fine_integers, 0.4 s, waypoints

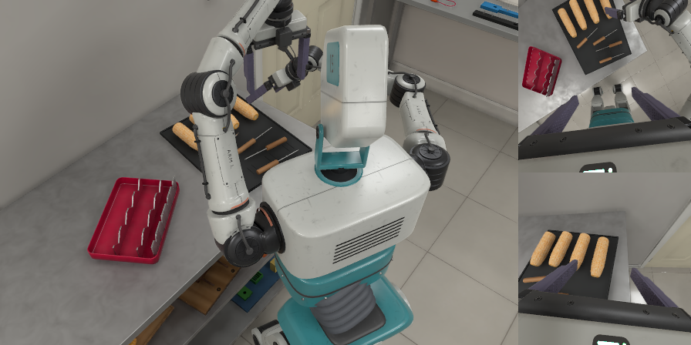R 703 -123 111, 53 37 -76, 36 -91 -20, 128. L 373 -2 423, 0 0 -100, 0 -100 0, 128. Base. Camera -488 435 1134, 62 -28 -73, -42 -91 -2
70282,-12262,11119,-26572,-4008,-8894,12800,37257,-234,42326,-31404,14,-11,12800,0,0,0

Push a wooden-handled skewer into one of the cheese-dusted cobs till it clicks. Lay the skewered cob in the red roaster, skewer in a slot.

73615,-7192,13898,-27704,-4165,-11357,12800,37249,-240,42318,-31414,10,-7,12800,-2,7,2
